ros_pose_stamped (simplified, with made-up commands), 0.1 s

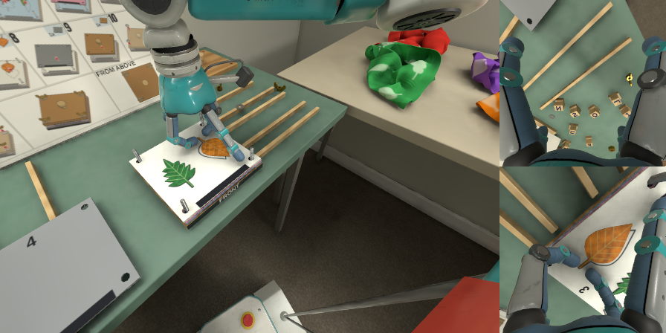R 425 -98 826, -4 -2 -100, -39 92 -1, 14, tips 0 -14 111, 93 0 111, 0 14 111, -94 0 110. L 295 343 929, 0 0 -100, -94 -35 0, 126, tips 0 86 115, 85 0 115, 0 -86 115, -86 0 115. Base. Head -30 50. Camera 143 -39 1075, 56 -32 -77, -50 -87 0
right_pose: {position: {x: 0.4253, y: -0.0983, z: 0.8262}, orientation: {x: 0.197, y: -0.980, z: 0.007, w: 0.021}}
right_gripper: {position: 0.0143}
right_thumb: {thumb_x: 0.0000, thumb_y: -0.0136, thumb_z: 0.1110}
right_index: {index_x: 0.0930, index_y: 0.0000, index_z: 0.1114}
right_middle: {middle_x: 0.0000, middle_y: 0.0141, middle_z: 0.1110}
right_ring: {ring_x: -0.0938, ring_y: 0.0000, ring_z: 0.1105}
left_pose: {position: {x: 0.2950, y: 0.3433, z: 0.9293}, orientation: {x: -0.823, y: 0.569, z: 0.001, w: 0.001}}
left_gripper: {position: 0.1261}
left_thumb: {thumb_x: 0.0000, thumb_y: 0.0860, thumb_z: 0.1149}
left_index: {index_x: 0.0854, index_y: 0.0000, index_z: 0.1152}
left_middle: {middle_x: 0.0000, middle_y: -0.0858, middle_z: 0.1148}
left_ring: {ring_x: -0.0859, ring_y: 0.0000, ring_z: 0.1148}
base: {forward: 0.0000, left: 0.0000, turn_left: 0.000}
head: {pan: -0.524, tilt: 0.873}

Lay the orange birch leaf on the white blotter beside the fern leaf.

right_pose: {position: {x: 0.4253, y: -0.0984, z: 0.8262}, orientation: {x: 0.197, y: -0.980, z: 0.007, w: 0.021}}
right_gripper: {position: 0.0146}
right_thumb: {thumb_x: 0.0000, thumb_y: -0.0137, thumb_z: 0.1110}
right_index: {index_x: 0.0960, index_y: 0.0000, index_z: 0.1085}
right_middle: {middle_x: 0.0000, middle_y: 0.0143, middle_z: 0.1110}
right_ring: {ring_x: -0.0966, ring_y: 0.0000, ring_z: 0.1088}
left_thumb: {thumb_x: 0.0000, thumb_y: 0.0857, thumb_z: 0.1144}
left_index: {index_x: 0.0857, index_y: 0.0000, index_z: 0.1150}
left_middle: {middle_x: 0.0000, middle_y: -0.0855, middle_z: 0.1146}
left_ring: {ring_x: -0.0852, ring_y: 0.0000, ring_z: 0.1150}
